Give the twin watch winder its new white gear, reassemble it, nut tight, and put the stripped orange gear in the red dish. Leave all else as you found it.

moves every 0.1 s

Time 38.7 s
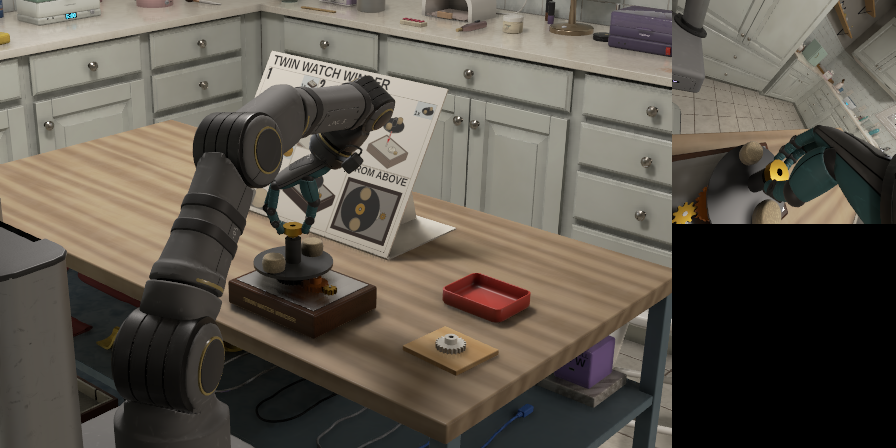C523 R484658629500600500401500515023t513522604i520557605m505557605e471607561

R501499500500505500500t500500499i500501500m500501500
R501500500500522500500t500499500i500501500m500501500
R501500500500543500500t500499500i500502500m500502500
R501499500500561500500t500498500i500502500m500502500e473465458
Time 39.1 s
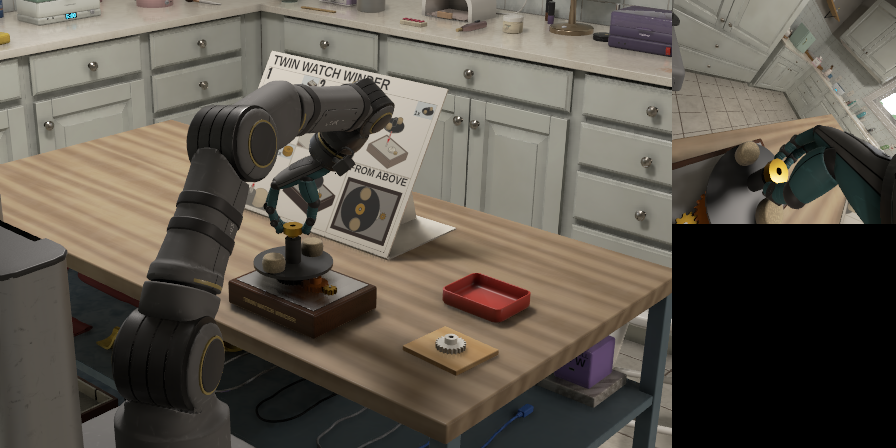C523 R484658629500600500404500529027t513520604i520558605m505559605e469602556

R501499499500568500500t500497500i500503500m500503500
R501499498500570500500m500501500
R501499498500570500500
R501499498501565500500
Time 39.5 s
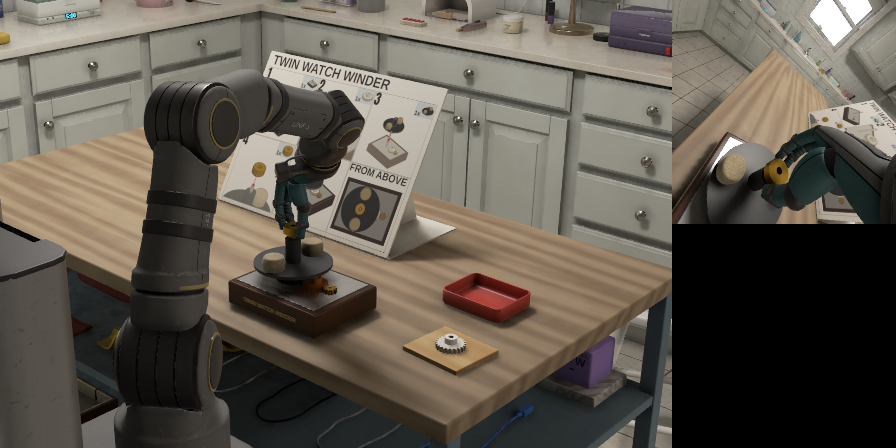C523 R484658629500600498463502593032t513517604i520562605m505561605e459592540

R500499499501558499500
R500498500501552499500m500501500
R500498502501549499500
R500498502501548499500
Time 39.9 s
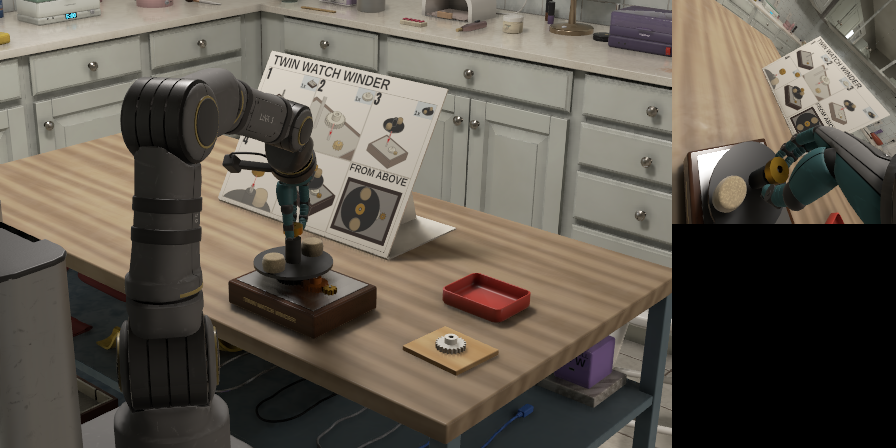C523 R484658628499600498527502596033t513517604i520562605m505561605e455589532

R500499502501549499500
R501498501501556499500
R502498501500563498500t500501500e474510531
R503498501500569498500
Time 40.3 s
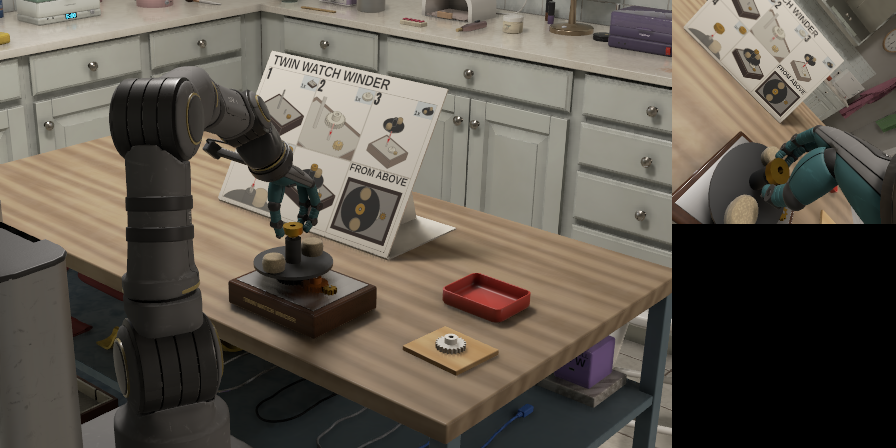C523 R484658628498600500579502562033t513517604i520562605m505562605e451590536

R502498501499571497500
R501498500499571498500
R500499500499567498500
R499500500499547499500
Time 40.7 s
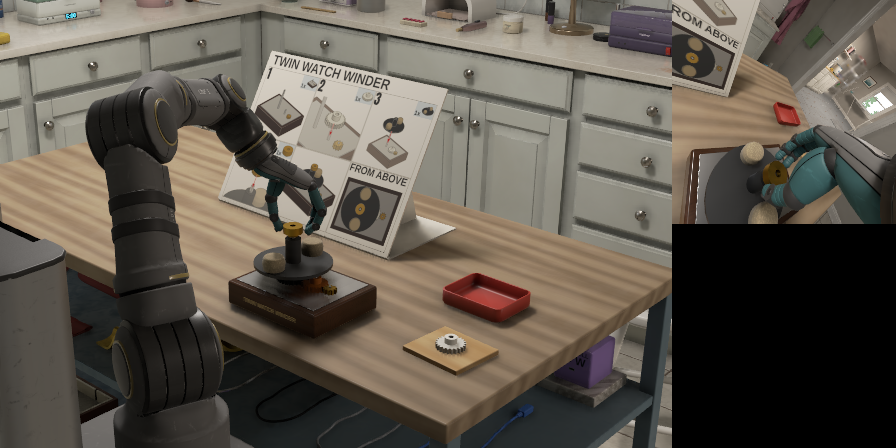C523 R485657629499600501599501484032t513517604i520562605m505562605e441600554

R500501500499525499500
R500501499499509500500
hold
hold
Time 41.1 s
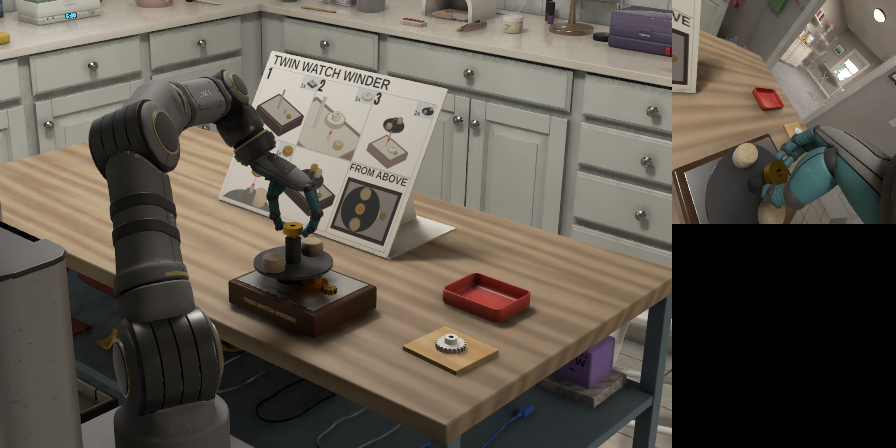C523 R484658629500600500593500462032t513517604i520562605m505562605e441605560

hold
R501499499500499500500t500504500i500495500m500495500
R501499499500498500500
R501499499500497500500t500504500i500495500m500495500
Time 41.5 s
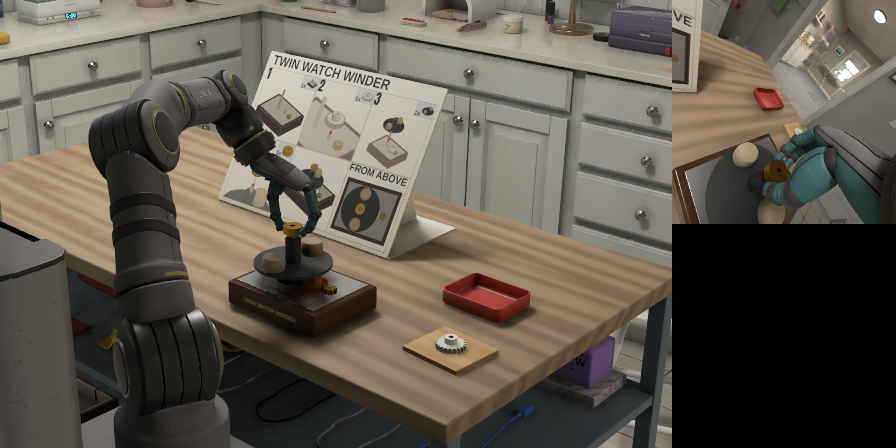C523 R484658629500600500593500464026t513520604i520558606m505558605e441604560

R501499500500492500500t500507499i500496499m500497499
R501499500500474500500t502525491i498488496m500489495
R502499499500453500500t504539481i497481493m499482491
R502499499500438500500
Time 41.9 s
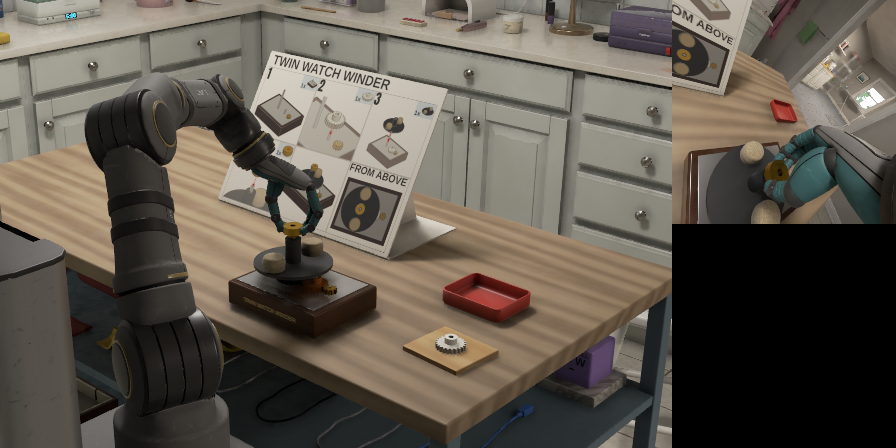C523 R484658629500600500600500498021t513522604i519556605m504556604e441600553

R502499499500432500500i498481493m500482492
R501499499500430500500t503534484i499483494m501485493
R501499499500430500500t501528488i499486495m501488495
R501499499501436500500t500523492i498489497m501490497
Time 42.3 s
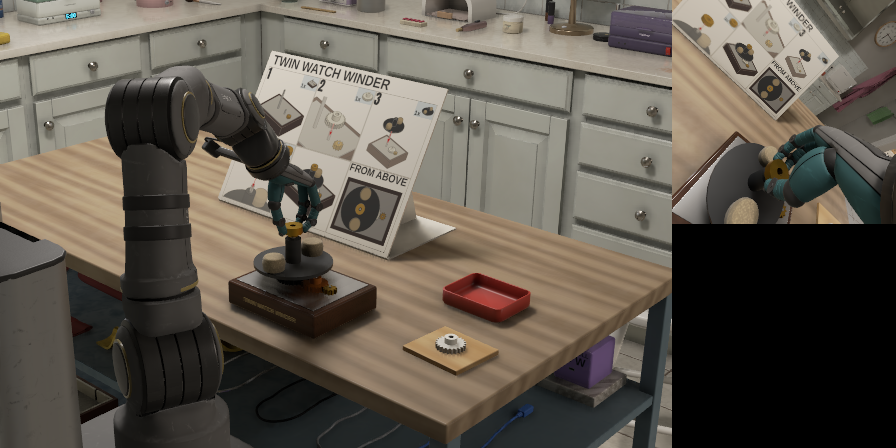C523 R484658629500600499570501571021t514523604i521556605m504556604e450590536

R501499499501443500500t499516495i498492498m501493498
R502499499501449500500t499511497i498494499m501494499
R502499500500451500500t499508498i499495499m500495498
R502499500500450501500t499506499i499496499m500496499
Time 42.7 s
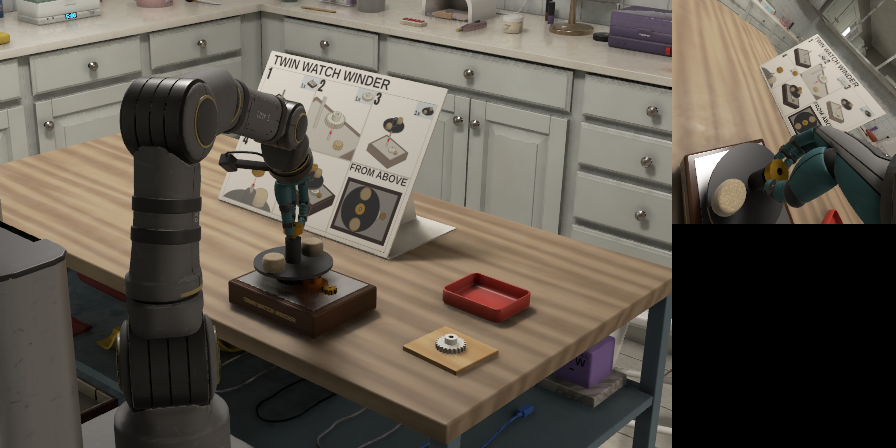C523 R484658628501600499523501597023t513522604i520557605m505558605e455589532

R502500500501447501500t499507498i499494499m500495498
R502499500501440501500t500511497i499493498m500493498
R502499501501434501500t501518494i498490497m500490496
R501499501501430502500t501522492i498488496m500488495e522524550
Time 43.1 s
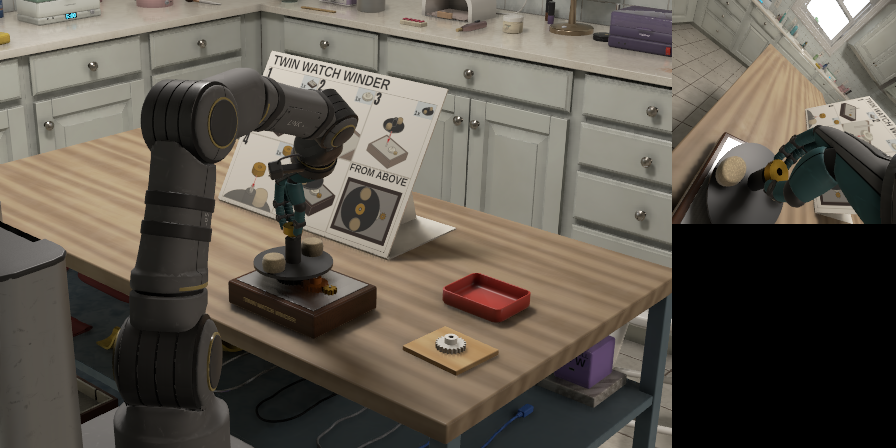C523 R484658629502600499449502586022t513522604i520557605m505557605e460592541

R501499500501429502500t501524491i498487496m500488495
R501499500500429502500t501525490i498487496m500488495
R501499500500438502500t501525491
R501500500500459502500t501523492i498488497m500489496
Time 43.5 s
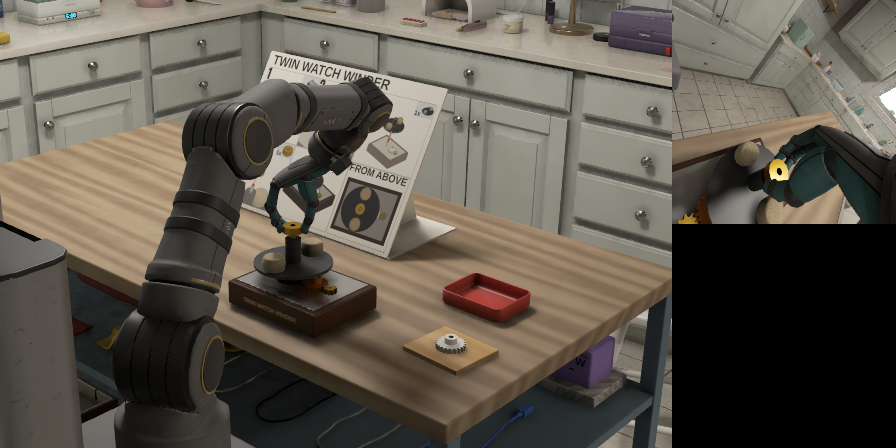C523 R484658629501600500403501525022t514522604i520557605m505556605e468603557

Rt500521493i499489497m500490497
Rt499519494i499490497m500491497
Rt499516495i499491498m500492498
Rt499514496i498493498m500493498
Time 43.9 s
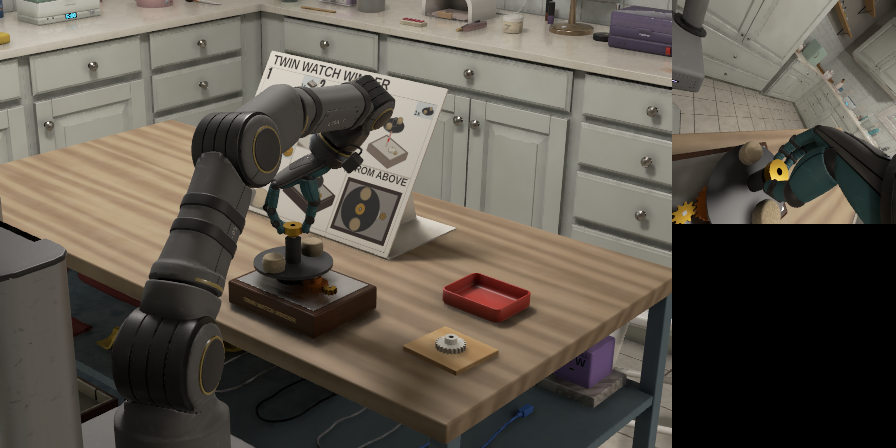C523 R484658629500600500401500515023t513522604i520557605m505557605e471607561

Rt499511497i499494499m500495498
R501499500500501500500t500505499i500497499m500497499
R501499500500505500500t501500500i501500500m500500499
R501499500500522500500t500499500i500501500m500501500
R501500500500544500500t500499500i500502500m500502500
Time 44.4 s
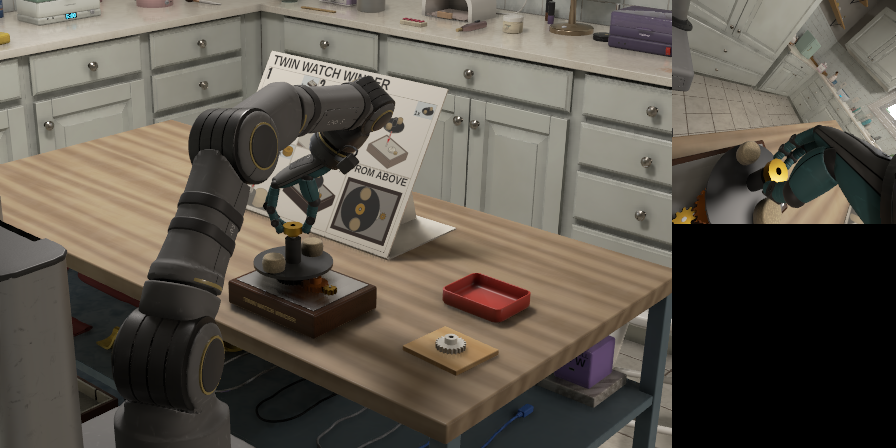C523 R484658629500600500404500529026t513520604i521558605m505558605e470605559

R500500499500561500500t500498500i499502500m500502500
R500499498500568500500t500497500i499503500m500503500
R500499498500570500500i500502500
R501499498500570500500t500498500
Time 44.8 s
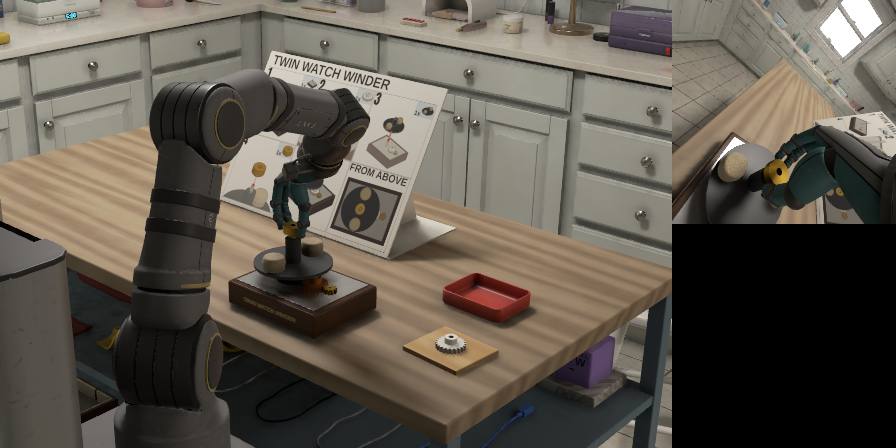C523 R484658629500600499453501588031t513517604i521561605m505561605e462593544

R501499499500565500500t500499500
R501499499501558500500i499500500
R500499500501552499500
R500498501501549499500m501500500
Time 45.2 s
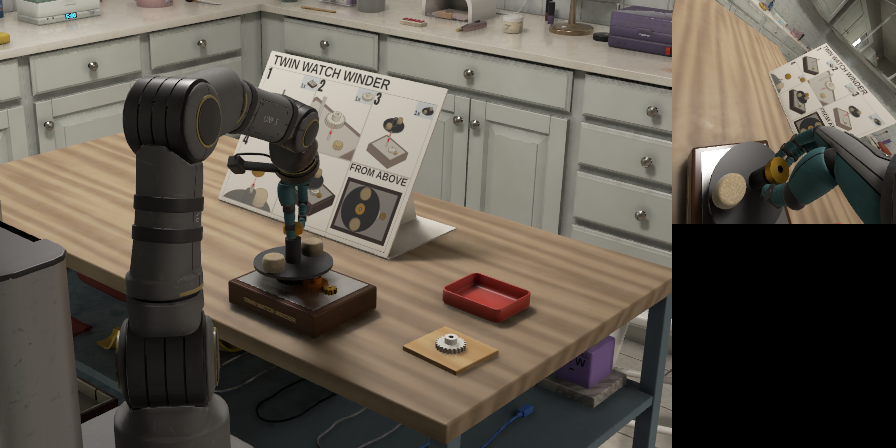C523 R484658628499600498520502598032t513517604i520561605m505561605e456589533

R500498502501548499500
R501498502501550499500
R502498501501556499500e480506518
R502498501501563498500
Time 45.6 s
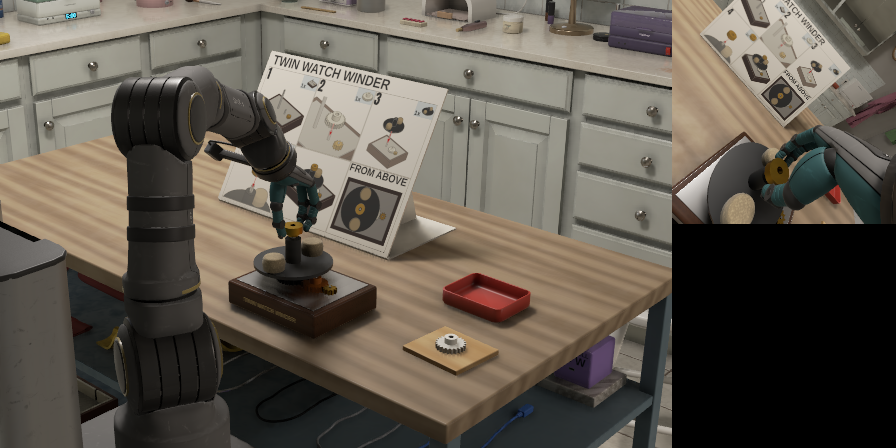C523 R484658628498600499573502569032t513517604i520561605m506561605e452589534

R502498501500568498500
R501498501500571497500
R501499500499571498500
R500500500499567499500
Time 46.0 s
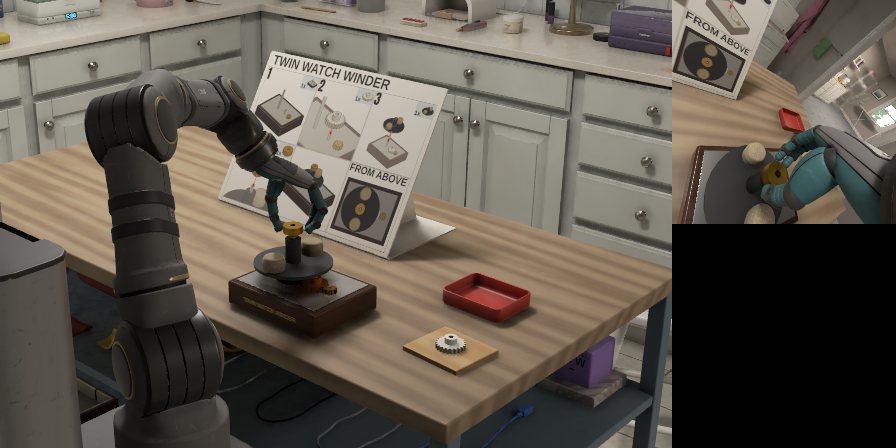C523 R485657629500600501600501494032t513517604i520561605m506561605e442597549

R499501499499548499500
hold
R499500499499509500500
hold
